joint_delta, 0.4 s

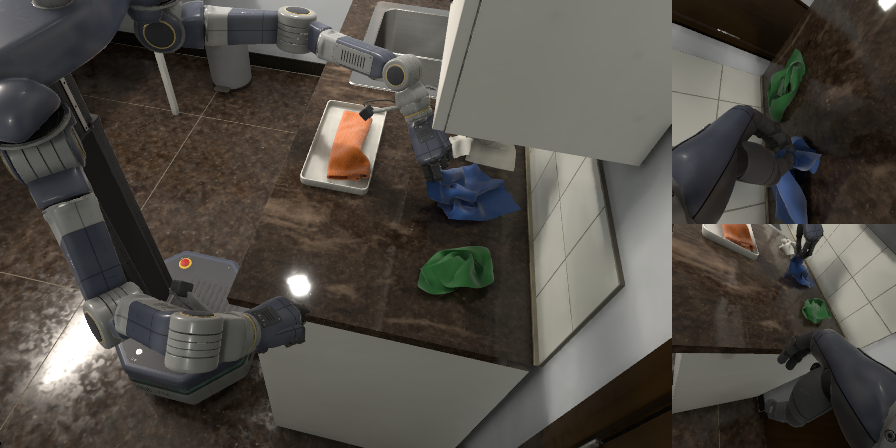R joints 46 48 -19 80 61 -108 -57, 506 -331 1003, 4 8 -100, 57 82 9, 49, tips 15 15 124, 24 79 125, 7 79 125, -10 40 66, -22 39 60. L joints 23 82 -78 46 92 -51 -61, 729 131 1003, 40 14 -91, -36 93 -1, 0, tips 16 -44 122, 23 -54 125, 6 -56 124, -10 -43 56, -22 -42 51. Torso joints 604. Base. Camera 658 -655 1761, -11 61 -79, 97 23 3

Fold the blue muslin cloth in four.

R500501500500500500501501t500500500i500500500m500500500r500500500l500500500 L520532493553499480552500t501492497i499506498m500506497r500500500l500500500 T499 B500500500
